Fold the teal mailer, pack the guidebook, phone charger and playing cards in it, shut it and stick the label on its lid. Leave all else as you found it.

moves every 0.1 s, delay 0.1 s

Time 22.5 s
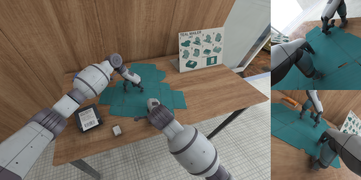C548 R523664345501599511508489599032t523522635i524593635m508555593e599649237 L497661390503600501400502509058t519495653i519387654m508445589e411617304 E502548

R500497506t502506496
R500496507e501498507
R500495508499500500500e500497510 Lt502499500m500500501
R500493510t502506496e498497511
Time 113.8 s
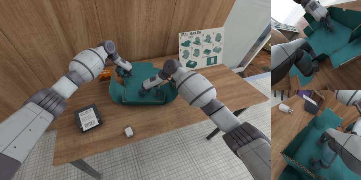C548 R524663380500600501400500500038t523518642i523597643m509554593e603619287 L480654417491599509400491499000t524456634i527434636m509445593e413601316 E502548

Rt501502502 Lt502489493i503512492m500501496
Rt501502501 Lt503484490i504517488
Rt501503501i500500501 Lm500500496
Lt502484492i504517489m500500496
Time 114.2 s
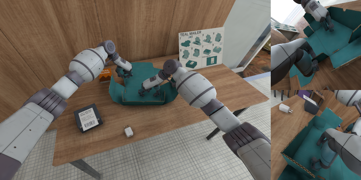C549 R524663380500600501400500500038t523518642i523597644m509554593e603619287 L480654417491599509400491499000t524454633i528434636m509446589e413601316 E502548

Lm500500496
Lm500500496
R500520499 Lm500500496
L502501501
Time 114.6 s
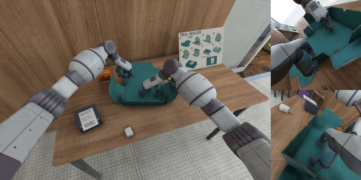C548 R524663380500600501400500500037t522518642i523598644m509554593e603619287 L481654417492599509400492499000t524454633i528434636m509446584e413601316 E502548

L508498498502499500500m500500496
L512496494504498500500
L512495491505497500500
L512495488506497500500i504517488m500499498
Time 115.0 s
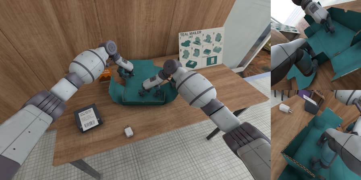C549 R524663380500600501400500500037t523518642i523597643m509554593e603619287 L484653415492599512400492497000t524453633i528435636m509446580e412602315 E502548

L510495484506497500500
Rt501503501 L507496481507498499500
L505497479507498499500
Rt501504501 L504500478507498498500
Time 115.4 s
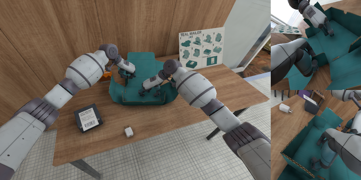C549 R524663379501600501400501500038t523518642i523597643m509554593e603619287 L486650409491597522401492491000t523454632i528435636m509445579e405607309 E502548

L504503478507498498500
L504506478506498498500
Ri500501501 L504509479504498498500
L504512480502498498500
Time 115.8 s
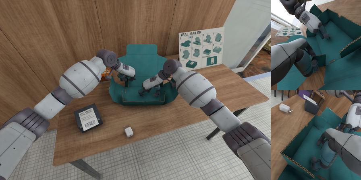C548 R524663380501600501400501500038t523518642i523597643m509554593e603619287 L486649403491595531401495487000t522454632i528435636m509445579e396612301 E502548

L503514482501498499500
Rt501504501 L503516483500498499500
Ri500500502 L503518485499498498500
Rt501505501 L503518489
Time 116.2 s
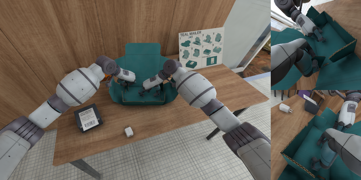C548 R524663380501600501400501500037t522518642i523598643m509554593e603619287 L486652394491594534402497482000t524455633i528436635m509445579e392616295 E502548

L503517494499500499500
L502516498
L502518499
Ri500501502 L502516501
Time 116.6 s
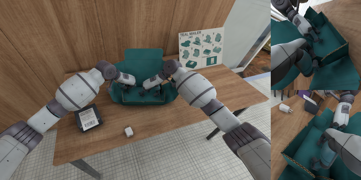C548 R524663380500600502400500500037t522518642i523597643m509554593e603619287 L486655392491594533402498480000t525455633i528436635m509445579e390619291 E502548

L502514502i503515491m500499500
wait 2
R500509500500499500500
R501496500500500501500i500501501
R502477502500500503500t502504500
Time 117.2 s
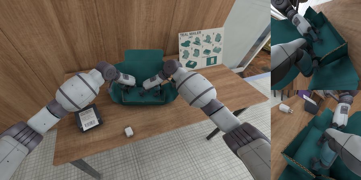C548 R524663380500600502400500500036t522519642i523597644m509554593e603620287 L486656391492594533402498480000t525456633i528437634m509444578e390619291 E502548

R503457504500500505500t501500500
R504446505499499507500t500497499i500500499
R505446504499499507500t499496500i500499499
R509446506499500507500
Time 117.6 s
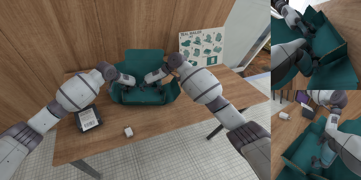C549 R525648380494600502400494500034t524522642i523598645m509554593e606616287 L487657391492594533402498480000t525456633i529437634m509443578e390619290 E502548

R514449506499500507500t499498500
R528460505498500506500
R542475504498500504500
R554489503499500502500e527488490
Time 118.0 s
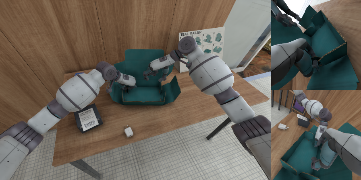C549 R530627381485599502401485500037t523519642i523597644m509554593e609611290 L487657391492594533402498480000t525456633i529437634m509443578e391619290 E502548

R558500502e527490487 Le499499501
R558509501e524492485
R552516502e519496486
R535530502
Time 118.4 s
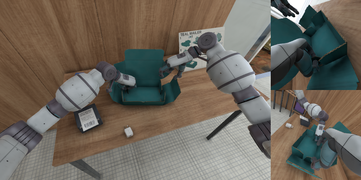C549 R552624382482598501402482500037t522518642i523597644m509554593e620607285 L487657391492594533402498480000t525456633i529437634m509444578e390618290 E502548

R514540501499500500500
R493532501499500502500
R481513501500500505500
R474499500500500507500
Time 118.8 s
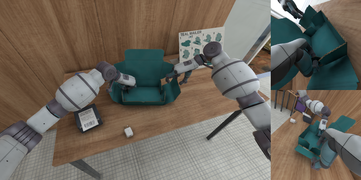C549 R560636381481598500402481500037t522518642i523597644m509554593e621609281 L487657391492594533402498480000t525456633i529437634m509444578e390618290 E502548

R473495499500500507500
R473495500500500505500
R471498500
R470501500500500500500
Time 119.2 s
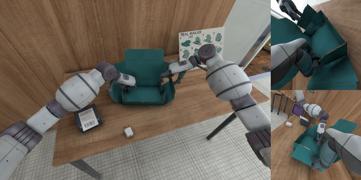C549 R549634381473596501404473500037t522518642i523597644m509554593e617613281 L487657391492594533402498480000t525456633i529437634m509444578e390618290 E502548

R470504500500500498500
R471508501500500497500
R473513501500500496500
R479517501500500497500
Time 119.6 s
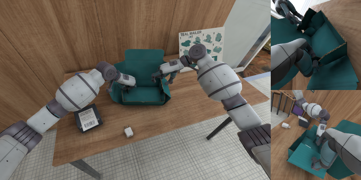C549 R539634381474597501403474500037t522518642i523597644m509554593e612615284 L487657391492594533402498480000t525456633i529437634m509444578e390618290 E502548

R486518501500500497500
R493518501t501501500
R497520501
R500523501t502495502
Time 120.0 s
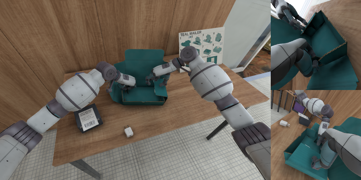C549 R531639382480598501402480500032t522523640i523597644m509554593e609616286 L487657391492594533402498481000t525456633i529437634m509444578e390619291 E502548

R501524501t502490503
R502519501t502488504
Rt502486504
R502512501499500501500t502487503
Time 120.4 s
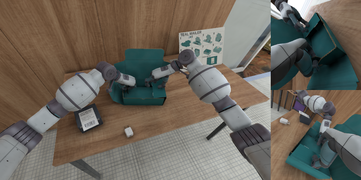C549 R531644382480598502402480500031t522525640i523597644m509554593e608617285 L487657391492594533402498481000t525456633i529437634m509444578e390619291 E502548

R502511501t501488503
Rt501488502
Rt501487502 L501508501t501491496i501507496
L501507502t500499500i500501500
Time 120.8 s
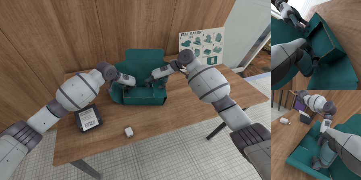C549 R531644382481598501402481499034t522522641i523597644m509554593e608617286 L487657391492594533402498481000t525456633i529437634m509444578e390619291 E502548

Rt502486502 L500506502t500501500i500499500
Rt502486502 L500505502t500501500
L499504503t500501500i500499500
L500503503t500501500i500499501
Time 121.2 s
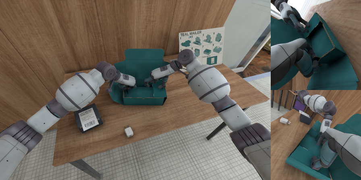C549 R531644382481598501402481499034t522521641i523597644m509554593e608617285 L487657391492594533402498481000t525458633i528436634m509444577e390618291 E502548

Rt502486501 L500494502t500505500i499494501
L500480500t500509501i499488501m500501507
Rt502487501 L500463498t500512501i498485500m500503510
Rt501488501 L500452496499500499500t500510501i498486500m500500508
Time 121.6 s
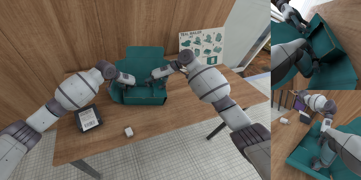C549 R531644381481598501402481500036t523519641i523597644m509554593e608617285 L486654391492594533402498481005t525462634i528430635m509444580e389617291 E502548

Rt501489500 L496448494496501498500t499505499m500500507
Rt500490500 L490451492491503495500t499500499m500500506
Rt500491500 L484458492487505492500t500498499
L480467493484506490500t500497499
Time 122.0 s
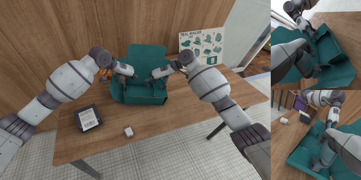C549 R531644381481598501402481499038t523518639i523597644m509554593e608617285 L484633388495596529402500483019t524471634i526417635m509445590e386610295 E502548

Rt500490501 L479473493483506490500t500497500
L480476493483506490500
L486482495487505492500
L493492499492503496500
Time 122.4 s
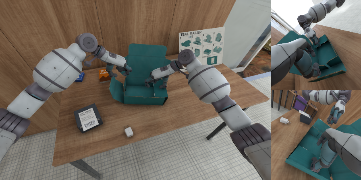C549 R531644381481598501402481500039t522516638i523597644m509554593e608617285 L477621383510599508401511490016t524468633i526417635m509446593e383605297 E502548

L499500501
hold
Rt501491501
hold
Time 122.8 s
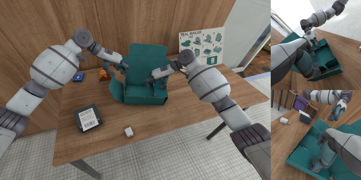C549 R531644381481598501402481500039t522516638i523597644m509554593e608617285 L475618382514599501401514491016t524467633i526417635m509446593e383604297 E502548

hold
L501501501
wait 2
L501502501
hold
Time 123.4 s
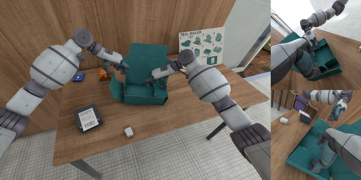C549 R531644381482598501402482500040t522515638i523597644m509554593e608617285 L475618382514599501401514491016t524467633i526417635m509446593e383604297 E502548

hold
Li500500501
Lt500503504i499495507m499500505
Lt500515515i499481517m498493527
Lt500529520i501465518m497465553
Lt500536514i504462510m499435553
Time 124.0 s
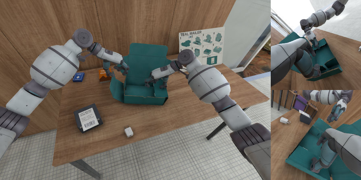C549 R531644381482598501402482500040t522515638i523597644m509554593e608617285 L475618382514599501401514491032t524476644i525403649m506445610e383604297 E502548

Lt498530504i504477501m502438533
Li504490498m499464509
Lt498509498m499480500
Li501496499
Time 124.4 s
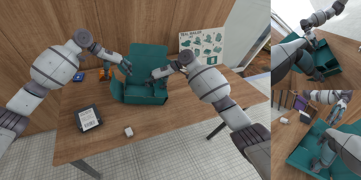C549 R531644381482598501402482500040t522515638i523597644m509554593e608617285 L475618382514599501401514491112t522510653i529375655m507380655e383604297 E502548

Rt500492502 Lm499492500
Lt500494501i500498499m500502500
L495503503500501499500t500490501i500504500m500507500
Rt500492501 L488505504500501498500t500487501i500508500m500511500
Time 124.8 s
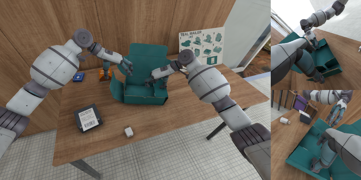C549 R531644381482598501402482500040t522515638i523597644m509554593e608617285 L475618382514599501401514492116t522510652i530374655m506372654e383604297 E502548

L479507506500502496500t499488500i500507499m500511500
L475509507500502495500t500489500m500511500
L471510509500502494500t500489500i500506499m500511500
L470511509500503494500t500489500i500508500m500511500
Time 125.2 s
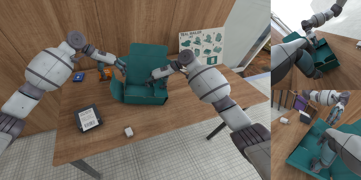C549 R531644381482598501402482500040t522515638i523597644m509554593e608617285 L468620384519598501402519494092t521496653i530383655m506384654e380605294 E502548

L468511508500503494500t500493500i500510500m500511500
L468511508500503494500t500495500i500510500m500511500
L468512508500502493500t500496500i500511500m500505500
L469514507500502492500i500505500m500504500
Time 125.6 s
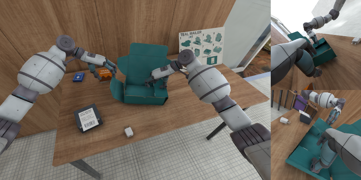C549 R531644381482598501402482500040t522515638i523597644m509554593e608617285 L454624387529596500404529498067t522486653i530396655m506400654e377607291 E502548

L470517506500501491500t500497500i500505500
L472519505500500490500t500495500i500504500m500503500
L482525503500500491500t501483498i500511499m500506499
L493529502500500492500t500501500i500501500m499500500
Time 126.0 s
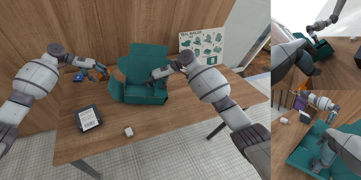C549 R531644381482598501402482500041t522515638i523597644m509554593e608617285 L443630389542591501409542499057t522481653i530403655m506403654e376610287 E502548

L504531501499500493500t500503500m500499500e509513495
L508529501499500494500t499508501e509511496
L509524501500500496500
L508520501500500497500
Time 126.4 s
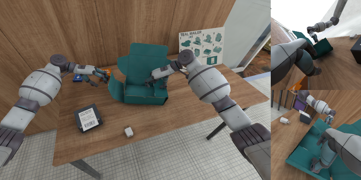C549 R531644381482598501402482500041t522515638i523597644m509554593e608617285 L444642388551586500414551499057t521481653i530403655m506403654e379615285 E502548

L512509500500500497500
L521500499500500496500
L527492499500500495500
L528491500500500495500
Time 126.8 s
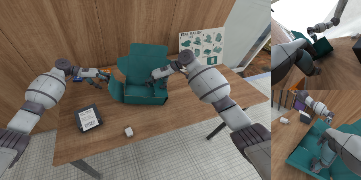C549 R531644381482598501402482500041t522515638i523597644m509554593e608617285 L450644388555583500417555499058t521481653i530403655m506403654e383619284 E502548

L527491500500500495500
L527492499500500495500m500499500
L528494499
L529496499
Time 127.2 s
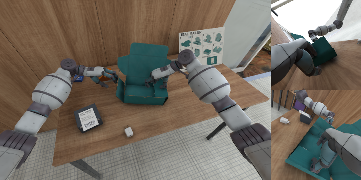C549 R531644381482598501402482500041t522515638i523597644m509554593e608617285 L460640387560580500420560499058t521481653i530403655m506403654e387622284 E502548

L530497499e508504502
L529499499e507503503
L530502499500500501500
L530506499500500503500
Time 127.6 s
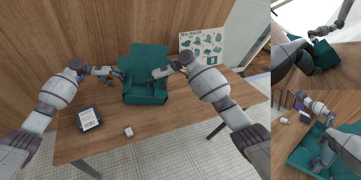C549 R531644381482598501402482500041t522515638i523597644m509554593e608617285 L473639386561579500421561499058t521482653i530403655m506402654e391624285 E502548

L529509499500500505500i501499500
L528510499500500507500
L527513499500500509500
L526514500500500511500
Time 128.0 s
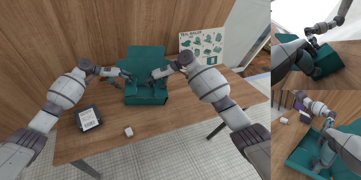C549 R531644381482598501402482500041t522514638i523597644m509554593e608617285 L484642385555584500416555499058t521482653i530403655m506403654e395625287 E502548

L518511501500500508500i499500500m500500501
L508506501
Rt501495502
Rt501495502
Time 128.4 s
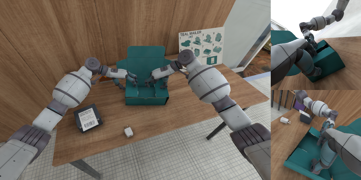C549 R531644381482598501402482500044t522512638i523597644m509554593e608617285 L489645385547588500412547500059t521482653i530402654m506402655e396624289 E502548

L500502501
L501503502500500503500t500497500i500503500
L503507505500500509500t500495500i500505500
L504509509500500515500t500495500
